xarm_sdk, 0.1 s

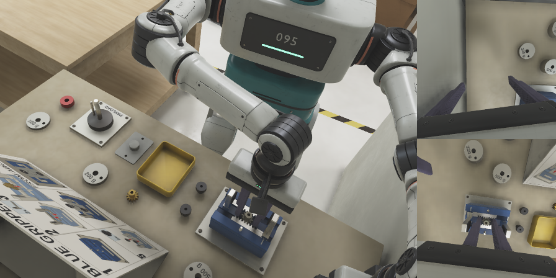R 486 48 78, 0 0 -100, -19 -98 0, 30. L 626 241 99, 0 0 -100, 0 -100 0, 128. Camera 811 6 702, -60 -13 -79, -34 93 10
right.set_servo_cartesian([486.0, 48.2, 77.7, 179.9, 0.1, -10.8])
right.set_gripper_position(200)
left.set_servo_cartesian([625.7, 241.2, 98.9, 180.0, 0.1, 0.0])
left.set_gripper_position(850)

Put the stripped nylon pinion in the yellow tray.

right.set_servo_cartesian([486.1, 48.3, 75.9, 179.9, 0.0, -10.8])
right.set_gripper_position(160)
